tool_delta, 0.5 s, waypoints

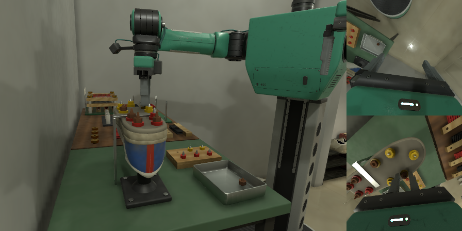R -77 92 616, 0 100 0, 2 0 100, 25. L 348 -10 400, 1 100 0, 69 0 -72, 110. Camera 286, 1 21 98, 100 -4 0

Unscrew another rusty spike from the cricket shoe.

R500500500500500596500 L500500500500500500500
